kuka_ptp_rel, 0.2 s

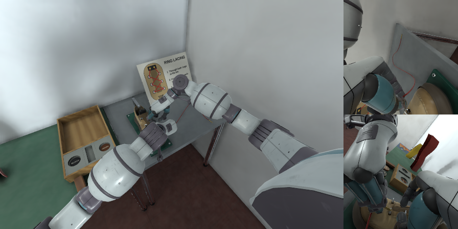R joints 48 41 -38 89 98 -76 -72, 647 -165 939, 4 24 -97, -10 97 24, 4, tips 24 40 133, 27 76 135, 9 54 91. L joints 43 15 -62 111 6 -67 -23, 593 -173 930, 69 16 -71, -19 98 4, 0, tips 21 -49 153, 25 -68 155, 9 -55 78. Torso joints 554. Base. Head -23 45. Camera 122 -32 1536, 65 -28 -71, -40 -92 0

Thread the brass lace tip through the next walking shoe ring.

R: PTP_REL {A1 -0.07, A2 -1.30, A3 -0.30, A4 -1.15, A5 0.03, A6 0.48, A7 1.58}
R: SET_middle({middle_x 0.0, middle_y 0.9, middle_z 1.2})
L: PTP_REL {A1 1.04, A2 0.12, A3 1.63, A4 -0.85, A5 7.13, A6 -3.46, A7 -0.57}
